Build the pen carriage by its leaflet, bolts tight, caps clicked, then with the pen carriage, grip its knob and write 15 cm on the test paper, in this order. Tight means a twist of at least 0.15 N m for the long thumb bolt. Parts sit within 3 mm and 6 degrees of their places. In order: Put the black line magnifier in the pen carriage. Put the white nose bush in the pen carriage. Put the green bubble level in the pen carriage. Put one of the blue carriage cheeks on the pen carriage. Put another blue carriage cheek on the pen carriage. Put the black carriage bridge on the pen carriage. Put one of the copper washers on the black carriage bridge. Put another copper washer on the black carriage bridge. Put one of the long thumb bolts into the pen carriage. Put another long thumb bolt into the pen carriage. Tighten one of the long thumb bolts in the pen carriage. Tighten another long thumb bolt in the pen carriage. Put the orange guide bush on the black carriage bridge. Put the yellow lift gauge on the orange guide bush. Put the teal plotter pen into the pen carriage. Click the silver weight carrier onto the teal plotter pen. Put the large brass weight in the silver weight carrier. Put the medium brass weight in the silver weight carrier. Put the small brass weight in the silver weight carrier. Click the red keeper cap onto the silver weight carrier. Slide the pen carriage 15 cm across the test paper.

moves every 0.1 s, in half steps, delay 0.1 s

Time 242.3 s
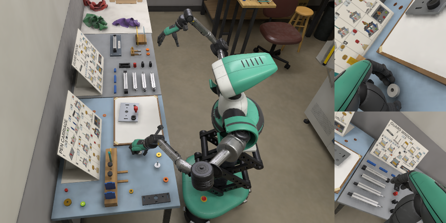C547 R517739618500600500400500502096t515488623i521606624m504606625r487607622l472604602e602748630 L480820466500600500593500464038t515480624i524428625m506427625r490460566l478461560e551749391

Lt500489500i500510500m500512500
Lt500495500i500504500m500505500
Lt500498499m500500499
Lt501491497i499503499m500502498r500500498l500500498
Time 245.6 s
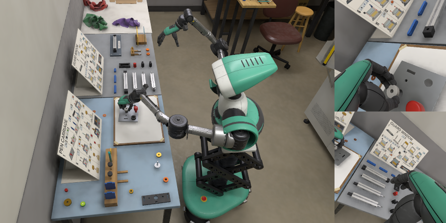C547 R517739618500600500400500502096t515488623i521606624m504606625r487607622l472604602e602748630 L454811541498600501588502452020t515471624i524437625m507436625r490458556l478458551e528755462

L499500498
L499502498
L500508500
L501514502
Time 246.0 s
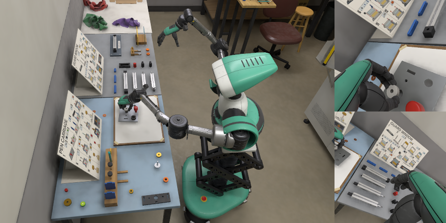C547 R517739618500600500400500502096t515488623i521606624m504606625r487607622l472604602e602748630 L454811541498600501588503452020t515471624i524437625m507436625r490458556l478458551e528755461

L503514503e501518502
L501510502e500520500
L500506500
L499504498
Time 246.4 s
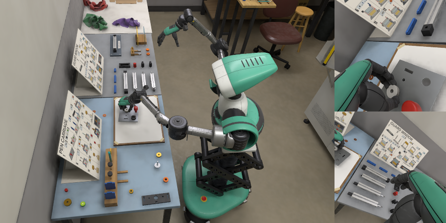C547 R517739618500600500400500502096t515488623i521606624m504606625r487607622l472604602e602749630 L455814542498600501588503452020t515471624i524437625m507436625r490458556l478458551e528759462

L499506498
L500508500
L500504500
hold
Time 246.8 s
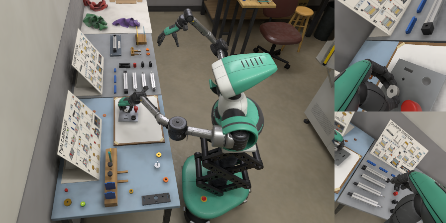C547 R517739618500600500400500502096t515488623i521606624m504606625r487607622l472604602e602749630 L454815542497600501588503452020t515471624i524437625m507436625r490458556l478458551e529759462

hold
Lt501492498i499504499m500504499
Lt499500500i500501500m500501500
Lt500501500i500499500m500499500
